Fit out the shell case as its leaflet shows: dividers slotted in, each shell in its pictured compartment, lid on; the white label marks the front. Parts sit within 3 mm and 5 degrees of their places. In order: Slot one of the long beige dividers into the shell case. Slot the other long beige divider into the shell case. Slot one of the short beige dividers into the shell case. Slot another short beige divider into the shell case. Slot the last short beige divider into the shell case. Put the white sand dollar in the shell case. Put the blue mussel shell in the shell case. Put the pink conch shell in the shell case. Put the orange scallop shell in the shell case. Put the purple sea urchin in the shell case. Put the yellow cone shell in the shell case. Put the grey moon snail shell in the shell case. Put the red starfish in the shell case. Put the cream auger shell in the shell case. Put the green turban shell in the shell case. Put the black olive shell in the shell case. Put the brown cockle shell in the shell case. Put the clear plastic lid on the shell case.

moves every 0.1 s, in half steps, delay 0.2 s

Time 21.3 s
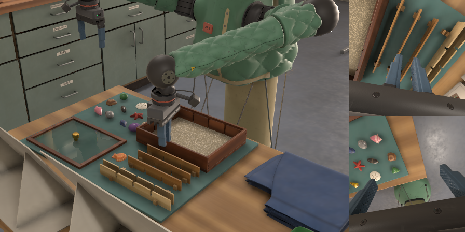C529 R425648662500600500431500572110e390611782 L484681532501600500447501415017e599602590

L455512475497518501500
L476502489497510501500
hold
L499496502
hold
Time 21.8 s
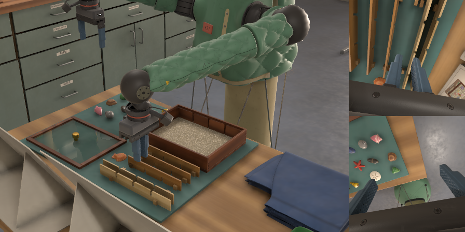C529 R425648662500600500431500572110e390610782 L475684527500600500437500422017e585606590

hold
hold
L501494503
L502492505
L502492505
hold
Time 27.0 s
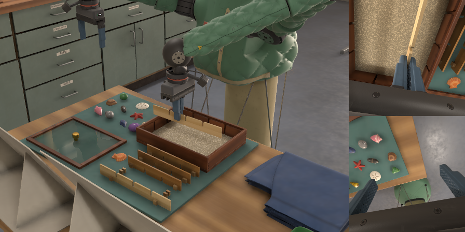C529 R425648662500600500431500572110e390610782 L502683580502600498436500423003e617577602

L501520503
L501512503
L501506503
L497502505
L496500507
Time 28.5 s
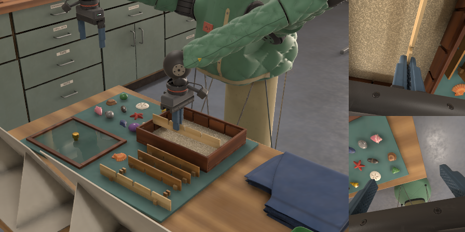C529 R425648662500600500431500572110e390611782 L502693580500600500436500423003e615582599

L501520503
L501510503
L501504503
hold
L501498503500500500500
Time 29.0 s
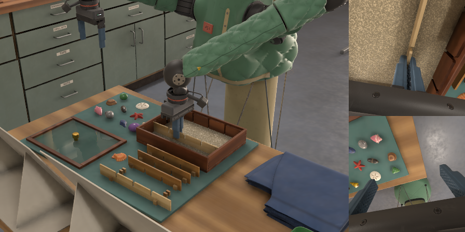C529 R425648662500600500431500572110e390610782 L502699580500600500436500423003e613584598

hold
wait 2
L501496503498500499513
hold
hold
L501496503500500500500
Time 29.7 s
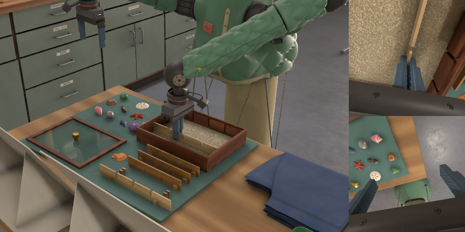C529 R425648662500600500431500572110e390611782 L502699580500600500436500423007e613584598

L501490503
L501476503
L499456502
L497434498
L490432485
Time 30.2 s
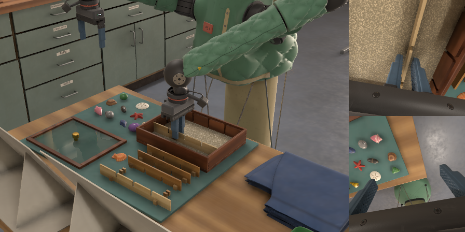C529 R425648662500600500431500572110e390610782 L502695580500600500436500423016e615583599

L480446466
L465468439500500500506
L448486416
L441496401
L436498393
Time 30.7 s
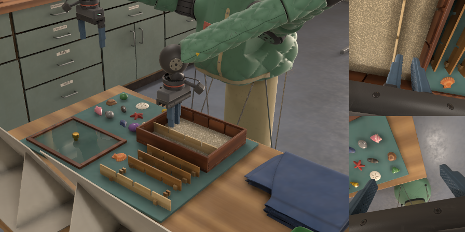C529 R425648662500600500431500572110e390611782 L496684570500600500436500423022e609582599

L439496395
L445496410
L456494427e414536491
L472496452
L486496476
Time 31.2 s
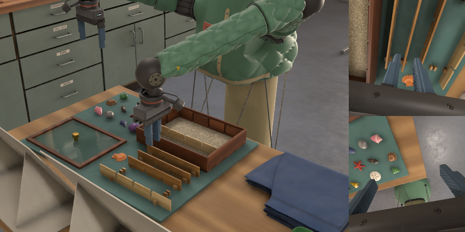C529 R425648662500600500431500572110e390610782 L480684542500600501436501423022e590590595

hold
L500496500
hold
hold
B502501500
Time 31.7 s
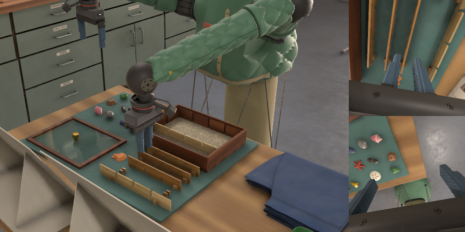C529 R425648662500600500431500572110e390610782 L478684538500600500436500423022e587591595

B506504500
B513509500
B518513500
B522515500
B523515500
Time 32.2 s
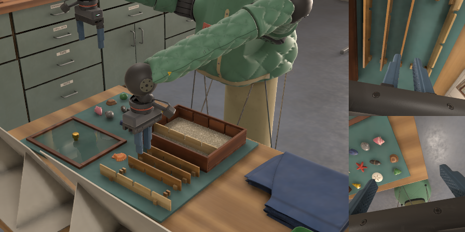C529 R424648657500600500431500572110e389611776 L476684533500600500436500423022e585592589

B521514500
B518512500
B512509500
hold
hold
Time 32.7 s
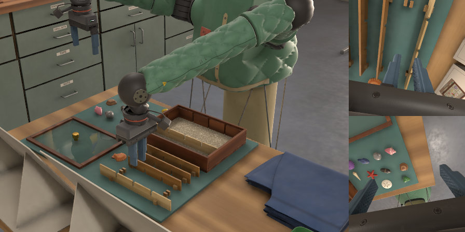C529 R421648645500600500431500572110e386610765 L474684521500600500436500423022e583591578

hold
hold
hold
hold
hold
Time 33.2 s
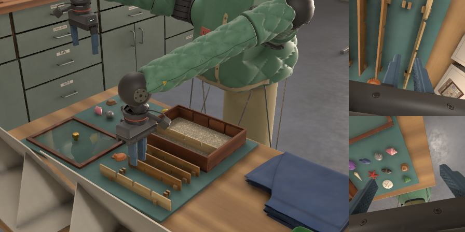C529 R421648644500600500431500572110e386611765 L474684521500600500436500423022e583591578

hold
hold
hold
L499498502
L495510497
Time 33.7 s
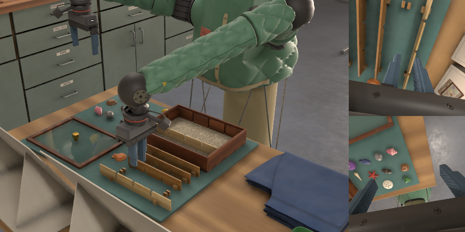C529 R421648644500600500431500572110e386611765 L474684521500600500436500423022e583591578

L491522492
L485536485
L484546484
L490550490
L497546498
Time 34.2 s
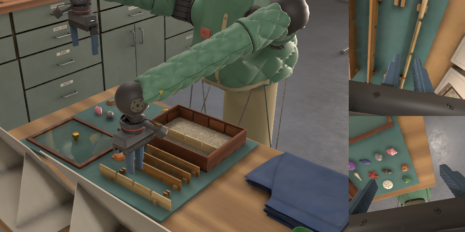C529 R421648644500600500431500572110e386611765 L471694517500600500436500423022e578596576

L499534502
L501522503
L501512503
hold
L501498503
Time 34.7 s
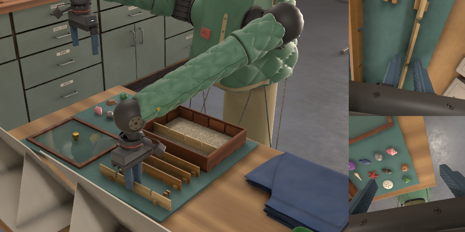C529 R421648644500600500431500572110e386610765 L471702517500600500436500423022e576601575

L501496503500500500478
hold
hold
hold
hold
hold
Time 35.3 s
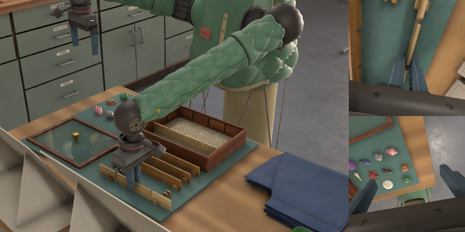C529 R421648644500600500431500572110e386611765 L471702517500600500436500423003e576601575

hold
hold
L501484503
L501466503
L502440505
L506420510
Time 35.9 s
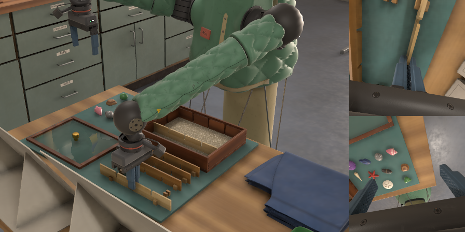C529 R421648644500600500431500572110e386611765 L471700517500600500436500423003e577600575

L516420525e505468512
L528430543e520462513
L544458568499500497500e541470509
L559478588e557472509
L567492602
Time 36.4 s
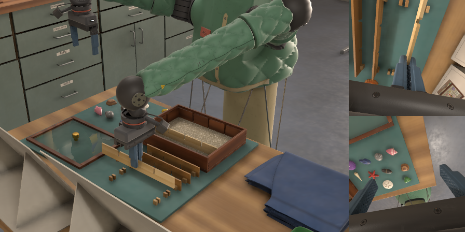C529 R421648645500600500431500572110e386611765 L476683526500600499436500423003e587588579

L569494605
L572498609499500497500
L572498609
L572498609
L574496610501500498500
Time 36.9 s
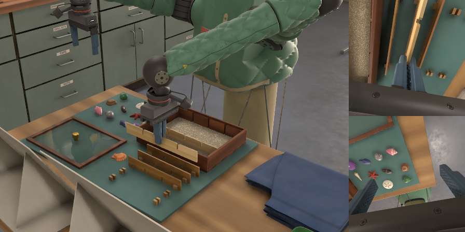C529 R421648644500600500431500572110e386611765 L494682552501600498436499423003e609580583

L573496607e555486517
L571498606
L563498597499500497500
L554498580
L537498557
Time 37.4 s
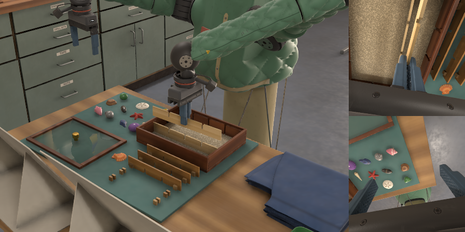C529 R421648645500600500431500572110e386611765 L513682580501600498436499423003e628576589

L525498537
L511498518
hold
hold
L501496503
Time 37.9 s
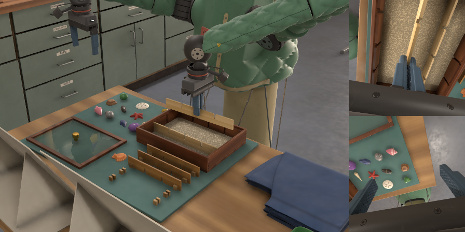C529 R421648644500600500431500572110e386611764 L518682588502600498436500423003e633576590

hold
L501506503
L501516503
L501522503
L499518502
L499514502
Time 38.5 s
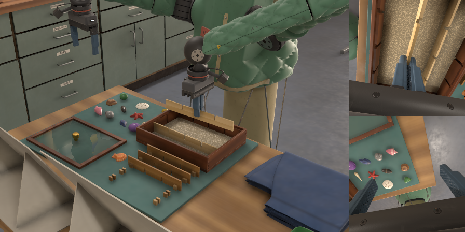C529 R421648644500600500431500572110e386611765 L518685588502600498436500423003e632577590

L501508503
L499502506
L496498507
L495498504
L498502503502500501500
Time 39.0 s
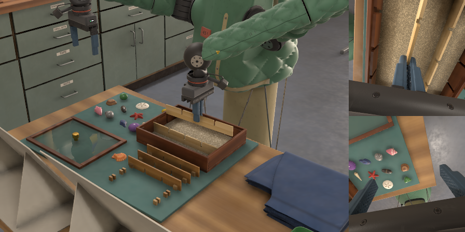C529 R421648644500600500431500572110e386611765 L518688588502600498436500423003e631577589

L501504503503498504500
L501504503
L501506503501500503500
L502510501
L502518501
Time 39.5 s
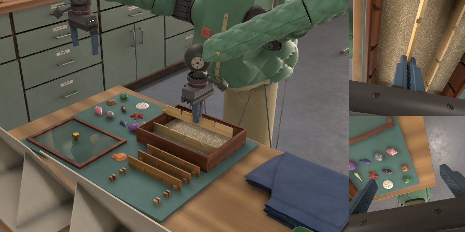C529 R421648644500600500431500572110e386611765 L518689588501600499437500423003e632579588

L502524501
L501528503
L501528503
L501522503
L501514503
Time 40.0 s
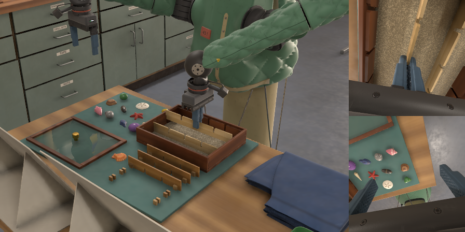C529 R421648644500600500431500572110e386611765 L518696588500600500436500423003e630581586

hold
hold
L501496503500500500500
hold
L501498503500500500513
hold
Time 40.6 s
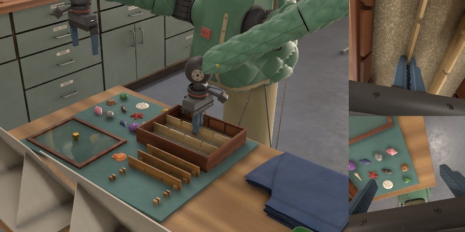C529 R421648644500600500431500572110e386611765 L518699588500600500436500423003e629582585

L501496503
hold
L499494502
L499486502
L501472503
L502450501
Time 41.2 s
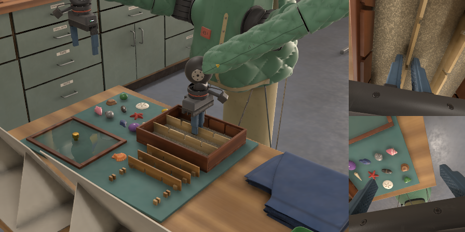C529 R421648644500600500431500572110e386611765 L518698588500600500436500423016e629582586

L499436497
L492440486
L484452468500500500503
L469470444
L461486423
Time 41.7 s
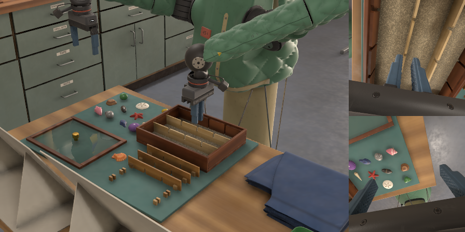C529 R422648645500600500431500572110e386611765 L517686586500600500436500423016e632579588

L453498407
L451498404
L455496413
L464494429
L474494449
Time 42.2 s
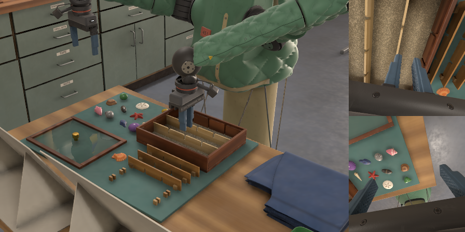C529 R421648644500600500431500572110e386611764 L506684563500600500437500423019e621581584

L484496471
L493496487
hold
hold
hold
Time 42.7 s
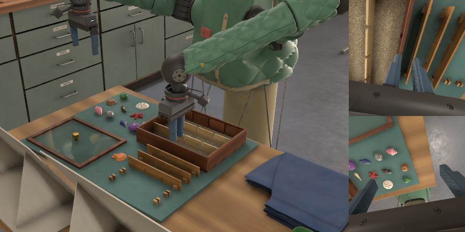C529 R421648644500600500431500572110e386611765 L501684553500600500436500423019e616582583

L497498501
L495498497
L490502490
L487510486
L486528488
L490544490500502500500
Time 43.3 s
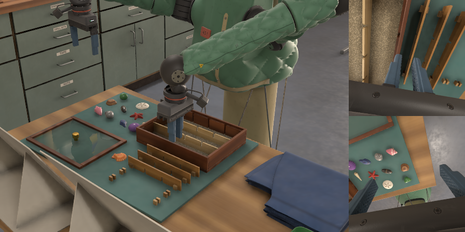C529 R421648644500600500431500572110e386611765 L499685552500600500436500423019e613583582

L494552494
L498552499
L501542503
L501532503
L501516503
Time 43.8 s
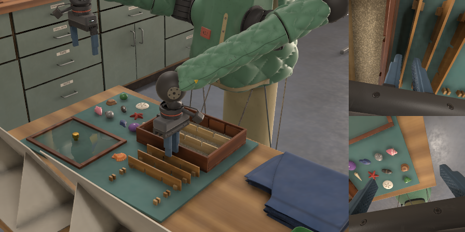C529 R421648644500600500431500572110e386611765 L497699549500600500436500423019e608588579

L499506502
hold
L501498503
L501496503500500500481
hold
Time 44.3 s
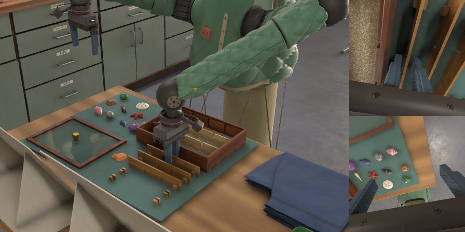C529 R421648644500600500431500572110e386611765 L497702549500600500436500423019e608589578

hold
hold
hold
hold
L499484502
L499466502
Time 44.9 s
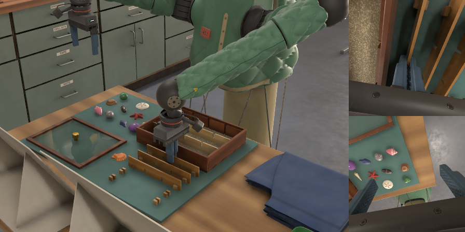C529 R421648644500600500431500572110e386611765 L497702549500600500436500423003e607589578

L501440503
L503418504498504499500
L509416509500514500500e511478513
L519432515500526500500
L528460523500542500500
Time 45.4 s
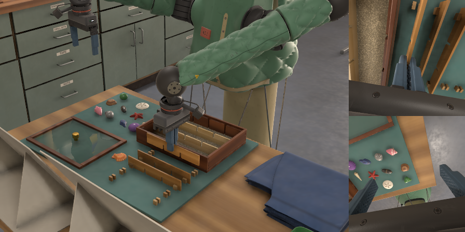C529 R421648645500600500431500572110e386611765 L498685550500600500431500428003e612584581

L534482528497554501500
L540492531497564501500
L541494534497566501500
L542496535498568499500
L542496535498566499500
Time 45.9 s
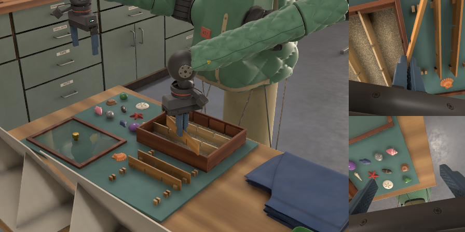C529 R421648644500600500431500572110e386611765 L508682557498600498404498473003e626587582

L542496535498566499500
L542498535498568499500
L542496535498566499500
L542496535497566501500
L538496530496560500500
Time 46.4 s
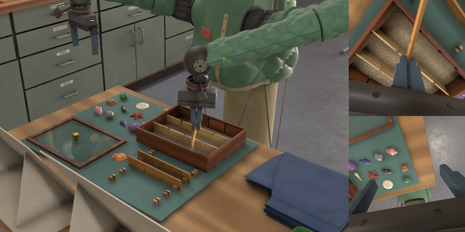C529 R421648644500600500431500572110e386611765 L518682565498600498404499527003e641595583

L531496527498550499500
L521498521498534499500
L513498514498522499500
L508496507
hold
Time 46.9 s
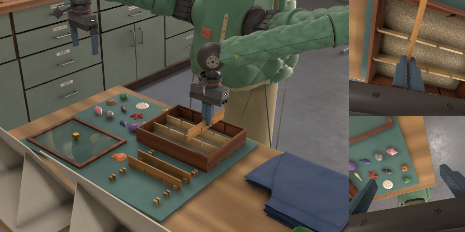C529 R421648644500600500431500572110e386611765 L525682571497600496423500564003e650600584

L501496503500500500500
hold
L501498503
L501508503
L501518503
L501520503
